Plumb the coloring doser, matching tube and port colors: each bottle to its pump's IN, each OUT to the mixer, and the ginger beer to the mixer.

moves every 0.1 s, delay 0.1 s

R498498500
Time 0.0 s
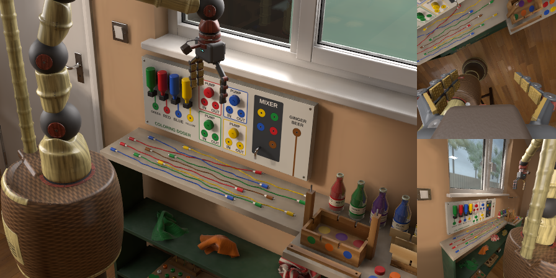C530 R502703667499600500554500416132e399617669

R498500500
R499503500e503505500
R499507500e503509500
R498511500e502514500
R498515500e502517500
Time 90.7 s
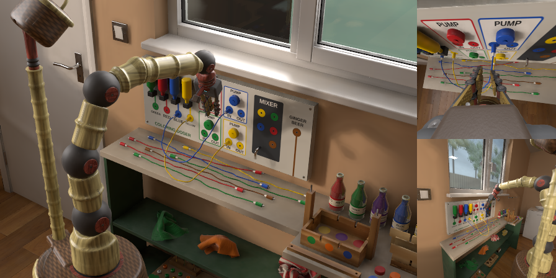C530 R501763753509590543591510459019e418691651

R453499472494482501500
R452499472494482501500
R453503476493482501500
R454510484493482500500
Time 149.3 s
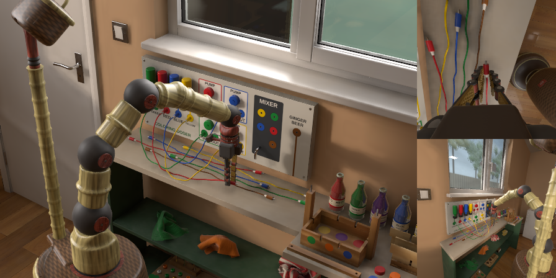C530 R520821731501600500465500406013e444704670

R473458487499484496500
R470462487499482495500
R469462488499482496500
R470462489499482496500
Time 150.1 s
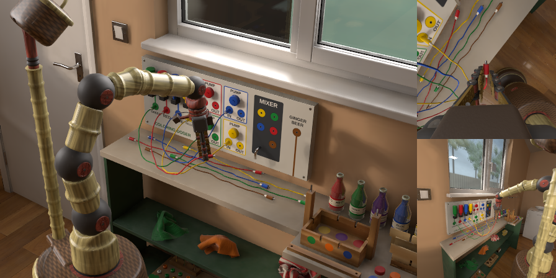C530 R495789725515599504516501401013e414692648

R470472524501483496500
R471475528502482496500
R473476530502482496500
R480479534502482496500
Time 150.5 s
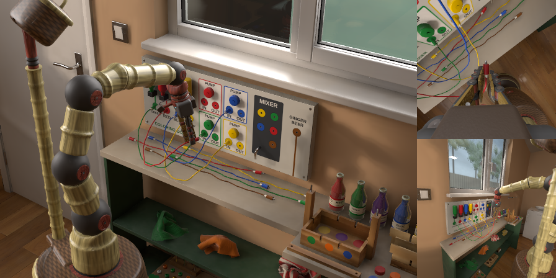C530 R483778736520597509541500409013e410691644

R488484537503482497500
R498490541503482497500
R506494543504482497500
R511496545504482497500
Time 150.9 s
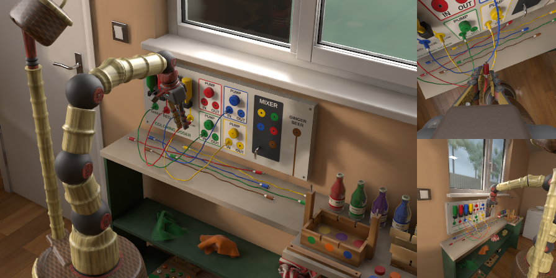C530 R479772753522596518564500423013e413691651

R514497545504483497500
R516500543504486497500
R517503538504489497500
R515505528503493498500
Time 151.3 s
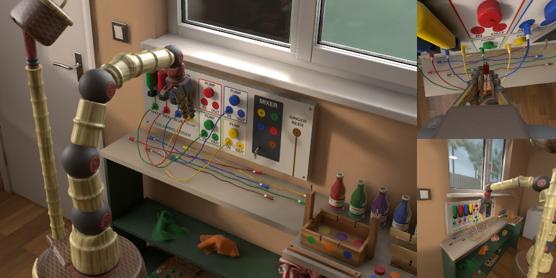C530 R485772772521594527580500440013e421694664

R512505518
R507503508
hold
hold
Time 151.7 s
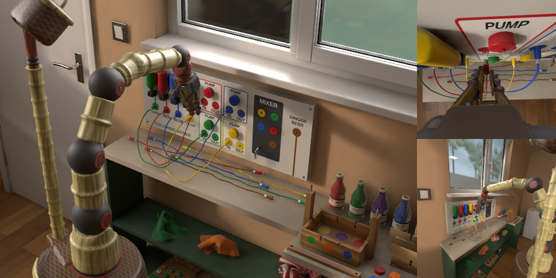C530 R489774780520593529582500443013e423695669

hold
hold
R503499504
R506499509
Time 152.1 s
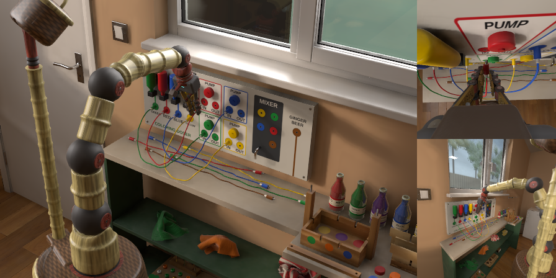C530 R489774780521593530582500443013e424696669

R506498510
R505495508
R504494505
R503494504
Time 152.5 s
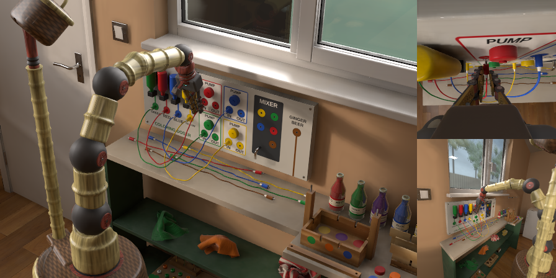C530 R492774784520593529582500443013e426697673

R503496502
R504496503
R504493503503500498500
R501492501505500497500
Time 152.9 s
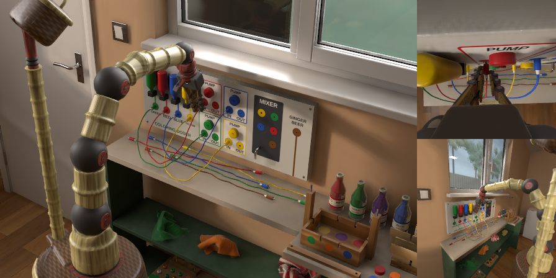C530 R493773785520593529582500443013e427697674

R499488499506500496500
R499486499507500495500
R500487500507500495500
R500491501506500496500
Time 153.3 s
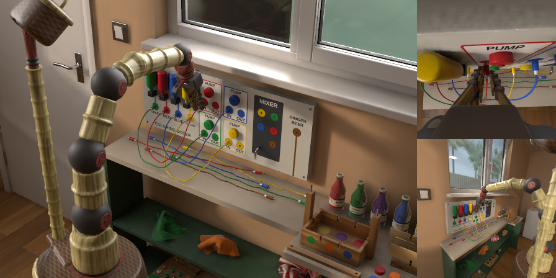C530 R493771785525590536582500443013e423696669

R501496501
R501500501502500499500
R502501500
hold
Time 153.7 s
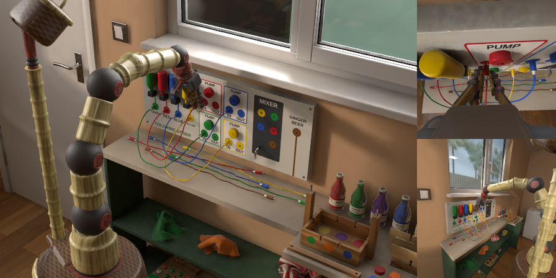C530 R492770785527588540582500443013e423695668

hold
hold
hold
R501498500
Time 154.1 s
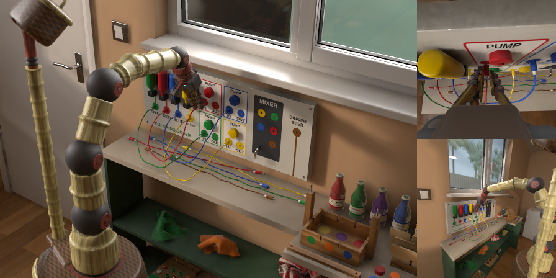C530 R493771785527588540582500443013e423695667

hold
R501498500500500500493
R501498500500500500493
R501498500501500499493
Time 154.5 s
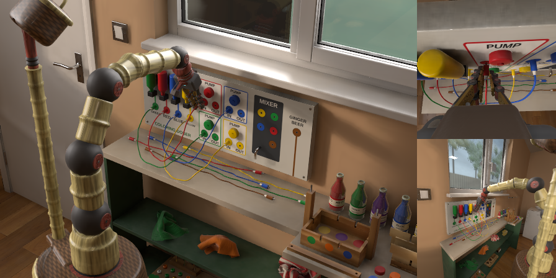C530 R493771785527588539582500443013e423695668

hold
hold
R501498500
hold
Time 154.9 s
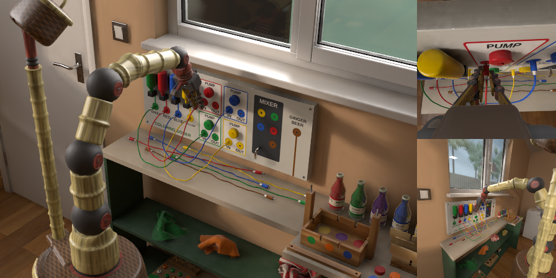C530 R493771785527588540582500443012e422695667

hold
R501498500500500500500
R502497501496499502500
R502496501493498504500
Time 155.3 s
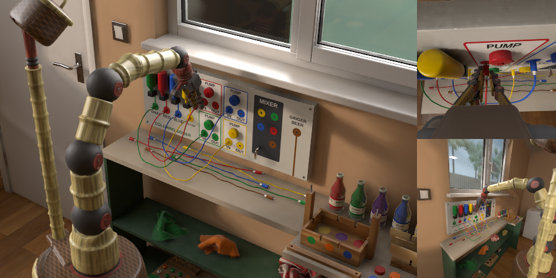C530 R493771785527588539582500443012e423696669

R503497502496498504500
R504499503
R505499505502500501500
R506499507502501501500
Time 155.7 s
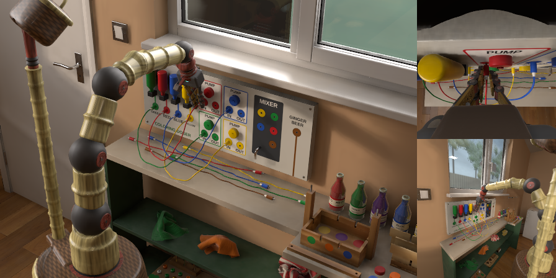C530 R493770785521592534584501445012e426697673

R507499509503500501500
R508500510504500501500
R510500512506500501500
R511500513506501501500
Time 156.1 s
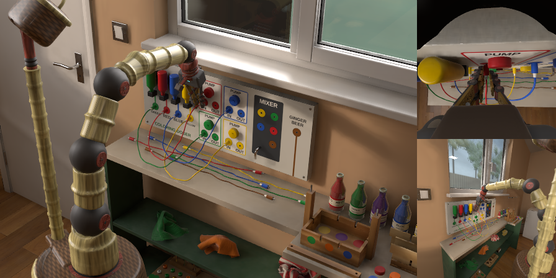C530 R494770786517592535583505445012e428697674

R510501513506501501500
R508500509506501501500
R505500505
R503499502
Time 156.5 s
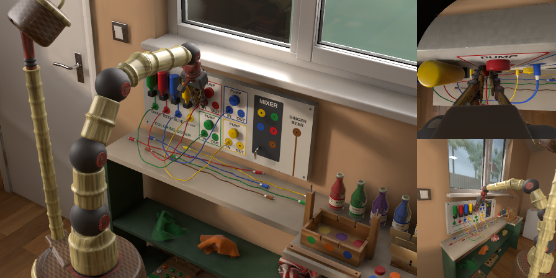C530 R494770787514591540583512446012e428697673

R501499500502501499500
R501499499
R501499499
hold
